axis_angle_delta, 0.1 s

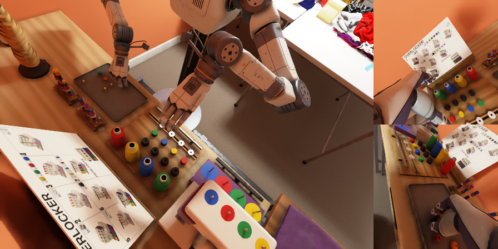R 409 -84 792, 0 0 -100, 77 64 0, 4, tips 14 36 125, 25 55 126, 7 56 125, -10 40 60, -21 40 54. L 501 290 1073, 0 0 -100, -100 0 0, 96, tips 15 12 123, 21 -106 124, 4 -106 125, -13 -107 122, -28 -104 102. Base. Camera 790 448 1550, -50 -19 -85, -65 73 22

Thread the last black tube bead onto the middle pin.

right position: 1.0 0.3 4.0; rotation: -0.64 -0.62 0.44 0.1; gripper: 0.0; thumb: 0.2 0.7 -0.2; index: -0.2 -0.5 -0.2; middle: 0.0 -0.3 -0.2; ring: 0.0 0.1 -0.1; little: 0.0 0.0 0.0
left position: 0.0 0.0 0.0
base: 0.0 0.0 0.0
